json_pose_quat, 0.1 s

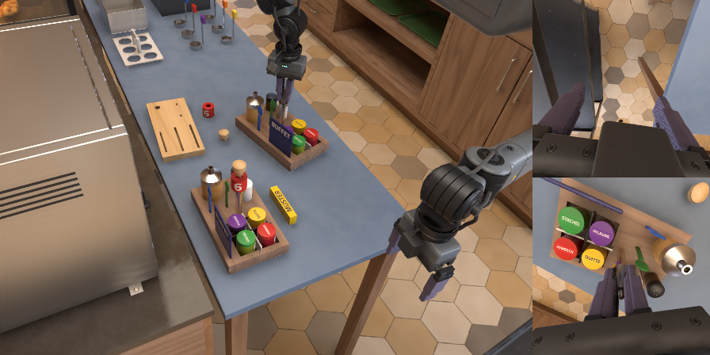R 231 -319 145, 0 0 -100, 77 -63 0, 14. L 255 298 179, 0 0 -100, 0 -100 0, 94. Base. Camera 698 591 851, -30 -64 -71, -92 38 5
{"right": {"position": [0.231, -0.319, 0.145], "rotation": [0.000, 0.904, 0.427, -0.002], "gripper": 0.014}, "left": {"position": [0.255, 0.298, 0.179], "rotation": [0.000, 1.000, 0.000, 0.000], "gripper": 0.094}, "base": [0.000, 0.000, 0.000]}

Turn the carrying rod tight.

{"right": {"rotation": [0.000, 0.981, 0.192, -0.002], "gripper": 0.000}}
